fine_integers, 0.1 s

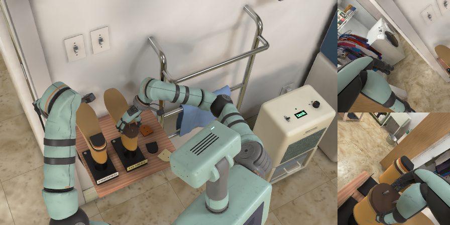R 547 -107 232, 0 2 -100, 33 94 2, 54, tips 12 5 104, 17 71 106, 3 72 105. L 488 213 652, 0 0 -100, -100 0 0, 81, tips 13 10 103, 18 -89 104, 3 -90 105. Base. Camera -166 504 1559, 40 -46 -79, -73 -69 4
54702,-10677,23246,-5327,-30953,-296,5424,1247,470,10441,1737,7110,10554,335,7199,10538,48766,21304,65175,-22233,22191,-46,8060,1271,1031,10332,1782,-8902,10426,341,-8951,10525,0,0,0

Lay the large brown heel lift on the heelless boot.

54678,-10672,22789,-5323,-30951,-297,3969,1247,2170,10341,1703,6008,10497,348,6788,10436,48756,21303,65179,-22232,22189,-47,8060,1271,1031,10332,1782,-8902,10426,342,-8951,10525,1,-1,0
